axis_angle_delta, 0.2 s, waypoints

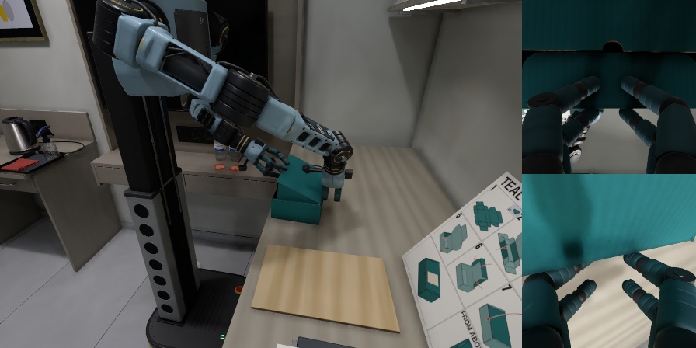R 518 26 910, 2 47 -88, 3 88 47, 30, tips 19 -24 131, 19 23 131, -19 23 131, -19 -23 131. L 352 40 971, 86 -3 -51, 3 100 0, 20, tips 19 20 131, 19 -17 130, -19 -19 131, -19 20 131. Base. Camera 486 -788 1389, -21 86 -46, 97 23 -2

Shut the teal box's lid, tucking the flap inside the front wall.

right position: -0.2 0.0 -0.1; rotation: -0.14 0.82 -0.56 0.2; gripper: 3.0; thumb: 0.1 0.1 0.0; index: 0.0 0.1 0.0; middle: 0.0 0.0 0.0; ring: 0.0 0.0 0.0
left position: -0.2 0.0 -1.0; rotation: -0.14 -0.99 0.06 2.2; gripper: 2.4; thumb: 0.0 0.0 0.0; index: 0.0 -0.4 0.2; middle: 0.0 0.0 0.0; ring: 0.0 -0.1 0.1
base: 0.0 0.0 0.0
